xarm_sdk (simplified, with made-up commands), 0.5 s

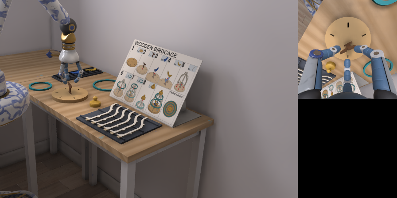R 429 15 886, 0 0 -100, 94 35 0, 40, tips 0 -28 147, 24 14 146, -24 14 147. Base. Camera -319 -1447 1478, 60 70 -38, 78 -63 6
arm.set_servo_cartesian([428.6, 14.6, 886.3, 179.8, -0.1, 110.7])
arm.set_gripper_position(242)
arm.move_thumb(0.0, -28.5, 146.9)
arm.move_index(24.2, 14.1, 146.5)
arm.move_middle(-24.4, 14.0, 146.5)
base.move(0.0, 0.0, 0.0)

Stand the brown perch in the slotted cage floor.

arm.set_servo_cartesian([427.6, 3.9, 875.6, 179.8, -0.1, 110.7])
arm.move_thumb(0.0, -28.7, 146.9)
arm.move_index(24.5, 14.1, 146.4)
arm.move_middle(-23.9, 13.9, 146.7)
